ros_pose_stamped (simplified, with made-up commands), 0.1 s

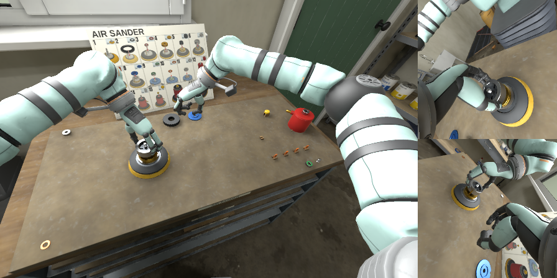R 599 -150 120, 0 0 -100, 17 98 0, 9, tips 14 25 91, 15 55 92, 5 37 62. L 534 -6 93, -1 0 -100, 74 67 0, 48, tips 13 -8 105, 20 -68 105, 5 -69 105. Base. Head -21 36. Camera 196 -33 477, 60 -29 -74, -35 -93 8
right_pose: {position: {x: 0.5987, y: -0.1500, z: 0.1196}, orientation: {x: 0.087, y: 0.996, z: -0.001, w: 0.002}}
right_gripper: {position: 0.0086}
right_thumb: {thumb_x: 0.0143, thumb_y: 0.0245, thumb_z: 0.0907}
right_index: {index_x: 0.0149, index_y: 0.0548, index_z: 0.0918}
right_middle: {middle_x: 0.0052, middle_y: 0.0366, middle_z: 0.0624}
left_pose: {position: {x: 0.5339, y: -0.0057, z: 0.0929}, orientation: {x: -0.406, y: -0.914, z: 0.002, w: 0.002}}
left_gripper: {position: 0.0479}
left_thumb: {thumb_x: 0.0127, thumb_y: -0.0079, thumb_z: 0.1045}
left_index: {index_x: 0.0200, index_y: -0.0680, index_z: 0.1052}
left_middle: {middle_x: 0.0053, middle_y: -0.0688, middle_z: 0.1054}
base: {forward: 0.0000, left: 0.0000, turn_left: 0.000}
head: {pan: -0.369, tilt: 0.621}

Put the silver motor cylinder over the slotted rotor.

right_pose: {position: {x: 0.5987, y: -0.1498, z: 0.1195}, orientation: {x: 0.087, y: 0.996, z: -0.001, w: 0.001}}
right_gripper: {position: 0.0085}
right_thumb: {thumb_x: 0.0142, thumb_y: 0.0246, thumb_z: 0.0907}
right_index: {index_x: 0.0140, index_y: 0.0548, index_z: 0.0914}
right_middle: {middle_x: 0.0052, middle_y: 0.0361, middle_z: 0.0622}
left_pose: {position: {x: 0.5336, y: -0.0059, z: 0.0843}, orientation: {x: -0.407, y: -0.914, z: 0.002, w: 0.002}}
left_gripper: {position: 0.0328}
left_thumb: {thumb_x: 0.0132, thumb_y: -0.0230, thumb_z: 0.1033}
left_index: {index_x: 0.0192, index_y: -0.0608, index_z: 0.1049}
left_middle: {middle_x: 0.0053, middle_y: -0.0617, middle_z: 0.1042}
base: {forward: 0.0000, left: 0.0001, turn_left: 0.000}
